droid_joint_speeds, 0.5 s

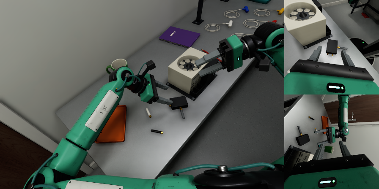R joints 52 3 -45 108 -104 68 -113, 467 198 219, -10 92 -37, -14 35 93, 52. L joints 20 73 -21 115 -63 69 -61, 479 310 77, 8 -75 -65, -100 -9 -1, 68. Torso joints 477. Camera 65 348 616, 62 9 -78, -1 -99 -13

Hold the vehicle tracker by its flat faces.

[0.00, 0.00, 0.00, 0.00, 0.00, 0.00, 0.00, 0.53, 0.03, -0.02, -0.04, -0.01, -0.07, 0.03, 0.02, 0.38, 0.000]
